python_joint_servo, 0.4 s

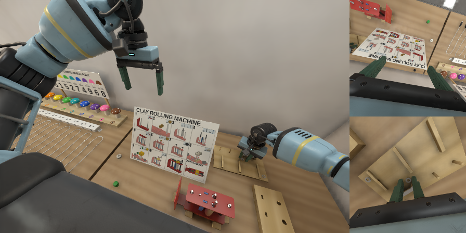R joints 89 29 -96 66 -97 72 -119, 568 -227 34, 0 1 -100, 37 93 1, 22. L joints 121 44 -73 99 -73 115 -120, 440 235 434, 0 0 -100, 0 100 0, 110. Torso joints 485. Base. Camera 135 26 616, 72 24 -65, 31 -95 0
right.servo_j([1.561, 0.510, -1.678, 1.158, -1.694, 1.248, -2.086])
right.gripper.move(0.022)
left.servo_j([2.107, 0.760, -1.277, 1.720, -1.278, 2.005, -2.086])
left.gripper.move(0.110)
torso.move(0.485)
base.move(0.000, 0.000, 0.000)

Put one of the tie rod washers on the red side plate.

right.servo_j([1.545, 0.500, -1.681, 1.138, -1.700, 1.233, -2.092])
